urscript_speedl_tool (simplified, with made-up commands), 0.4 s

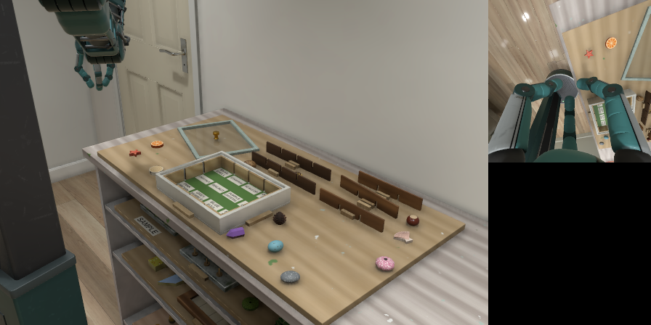R -433 423 1380, 0 100 0, 99 0 -15, 28, tips 0 -22 153, 19 11 153, -19 11 153. Base. Camera 694, 0 45 90, 100 1 0

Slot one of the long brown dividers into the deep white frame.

speedl(in_tool([0.000, -0.002, 0.001, 0.00, 0.00, 0.00]), a=5)
rq_move(206)
set_thumb([0.000, 0.000, 0.000])
set_index([0.000, 0.000, 0.000])
set_middle([0.000, 0.000, 0.000])
set_base([0.088, -0.007, -0.434])
